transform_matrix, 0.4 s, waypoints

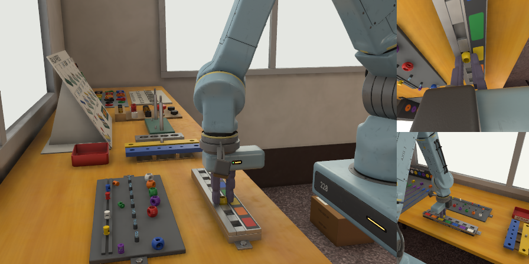R 452 51 34, 0 -1 -100, -100 0 0, 13. Base. Camera 626 693 321, -20 -95 -24, -98 21 -1
matrix: -0.005 -1.000 0.001 0.452 -1.000 0.005 -0.009 0.051 0.009 -0.001 -1.000 0.034; gripper: 0.013
base: 0.000 0.000 0.000

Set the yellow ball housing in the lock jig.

matrix: -0.001 -1.000 0.002 0.452 -1.000 0.001 0.000 0.051 0.000 -0.002 -1.000 0.035; gripper: 0.029
